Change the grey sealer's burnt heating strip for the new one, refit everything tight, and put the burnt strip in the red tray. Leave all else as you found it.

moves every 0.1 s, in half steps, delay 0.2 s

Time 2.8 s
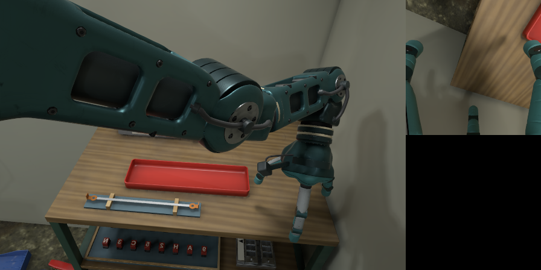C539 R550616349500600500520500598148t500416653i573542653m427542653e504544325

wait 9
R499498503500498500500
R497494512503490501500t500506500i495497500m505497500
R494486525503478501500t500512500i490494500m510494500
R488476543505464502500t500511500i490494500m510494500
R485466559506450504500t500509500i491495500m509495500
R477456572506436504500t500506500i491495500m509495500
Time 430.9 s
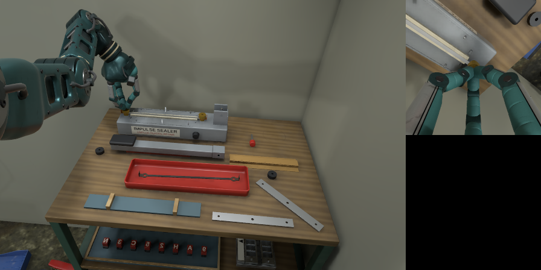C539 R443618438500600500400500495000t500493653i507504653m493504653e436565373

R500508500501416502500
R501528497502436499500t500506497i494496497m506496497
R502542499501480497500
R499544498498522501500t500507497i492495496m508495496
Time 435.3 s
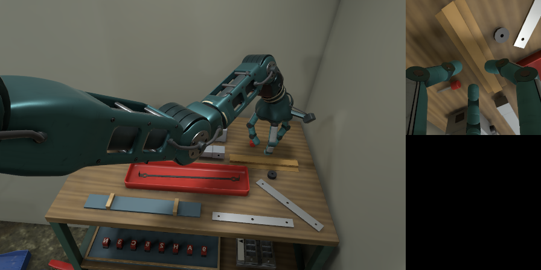C539 R548627406499600493410496457039t500472652i524514653m476514652e491576351

hold
R497500499
hold
R497498499
R500498500
hold
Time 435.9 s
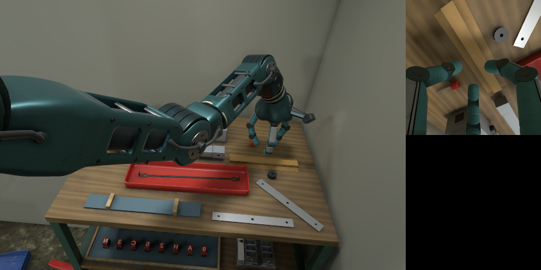C539 R548627405499600493410496457039t500472652i524514653m476514652e491576351

hold
Rt500502501i501501500m502499501
hold
Rt500502501
Rt500502501m502499501
Rt500502501
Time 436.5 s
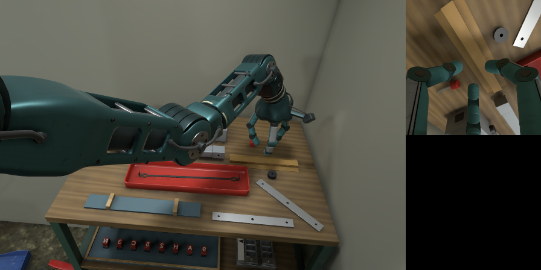C539 R548627405499600493410496457038t500474653i525514653m477513653e491576351

Rt500502501
Rt500502501m502499501
Rt500502501
Rt500502500
Rt500504500m502499501
Rt500504499m502499500
Rt500504500m502499500
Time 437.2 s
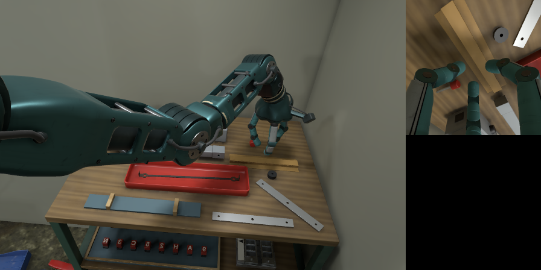C539 R548627405499600493410496457033t500478655i525514653m480512655e491576351

R500504500t500509498m507496498
R499524498m507496498
R499544498t500506498m507496498
R499548498m506497498
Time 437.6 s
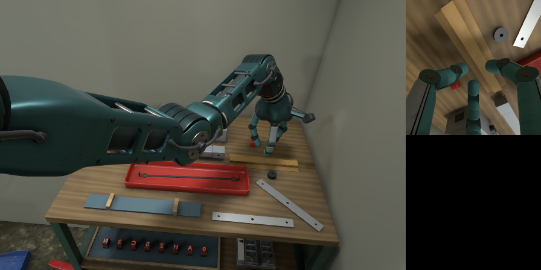C539 R548627405499600493410496457027t500484654i525514653m483510655e491576351

R502536499m504498499
R501520497
R499508498
hold
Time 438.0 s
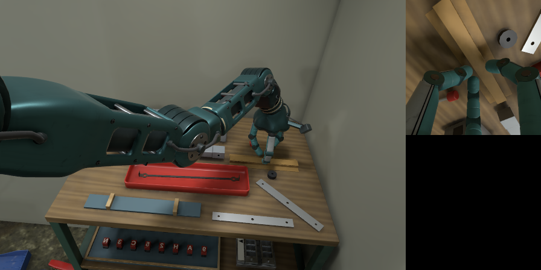C539 R548636405499600493410496457017t500489653i525514653m490506653e491576351

hold
Rt500505500i495497500m505497500
hold
Rt500505500i495497500
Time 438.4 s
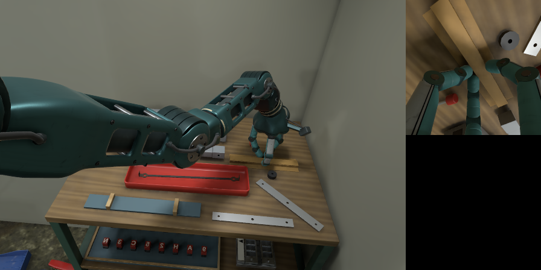C539 R548637405499600493410496457016t500490652i525514653m491505653e491577350

R500500500t500505497i492495497m507496495
Rt500505496i492496496
Rt500508496i490494496m511494494
Rt500509496i490494496m512493494
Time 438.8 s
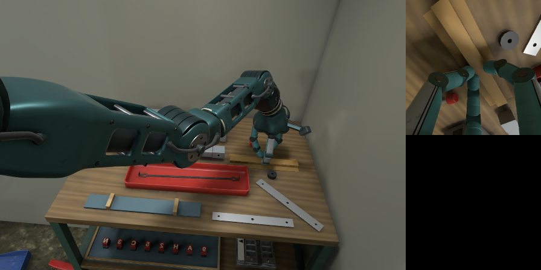C539 R548636405499600493410496457009t500493653i521512653m493504653e491577350

Rt500509496i489493495m513492493
Rt500510495i488493494m514492491
Rt500511495i486492494m515491491
Rt500511494i485492493m516491490
Rt500512494i484491493m517490489
Rt500513493i483490492m518489488
Rt500513492i482490491m519489487
Rt500514492i481489490m520488486
Rt500515491i480488489m521488485
Rt500516491i479488489m522487484
Rt500516490i478488488m523487483
hold
R500494500
R500478500
R500462500
R500456500
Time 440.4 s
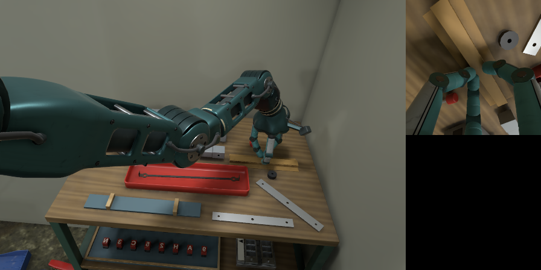C539 R548636405499600493410496457008t500495652i521512653m494504653e491577350

R496452502
R492448506
R478442514
R462438524
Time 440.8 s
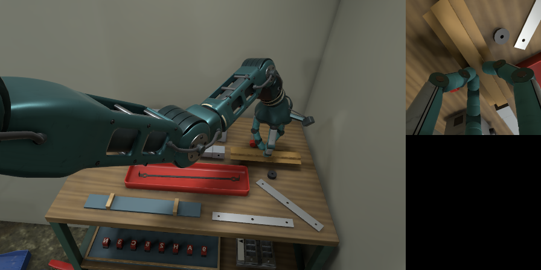C539 R548628405499600493410496457008t500495652i521512653m494504653e491576351

R442438533
R427442542
R416446547
R413448546
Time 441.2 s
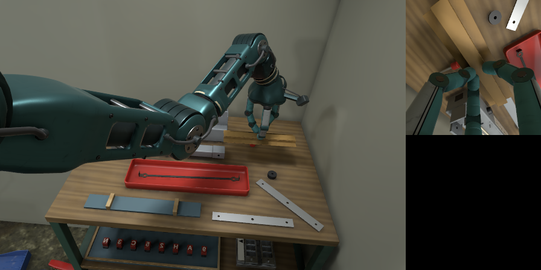C539 R541615410499600493410497457008t500495652i521512653m494504653e488575354

R410454545
R407464546
R404478545
R401494543
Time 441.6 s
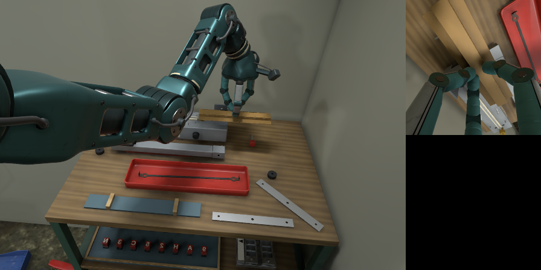C539 R523604419499600493410497457008t500495652i521512653m494504653e480572361

R398504542
R398506542
R399512539
R399524534
